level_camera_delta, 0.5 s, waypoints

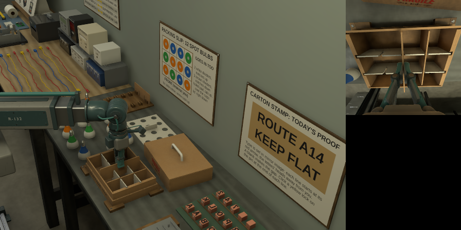R -179 966 1236, -1 100 0, 52 1 -85, 2. Base. Camera 1868, 1 52 85, 100 -2 0

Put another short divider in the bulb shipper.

R500523500500500500498 B500500500
